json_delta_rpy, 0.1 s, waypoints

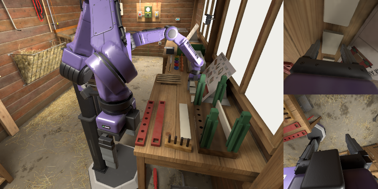R 367 -459 328, 0 0 -100, 0 -100 0, 94. L 534 461 22, 3 -26 -97, 99 13 0, 68. Base. Camera 505 -679 638, -30 80 -53, 94 34 -2

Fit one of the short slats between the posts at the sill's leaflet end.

{"right": {"position": {"x": 0.3, "y": 0.5, "z": -0.5}}, "left": {"position": {"x": 0.0, "y": -0.9, "z": -5.2}, "rotation": {"roll": 0.1, "pitch": -0.1, "yaw": 0.4}}, "base": {"forward": 0.0, "left": 0.0, "turn_left": 0.1}}
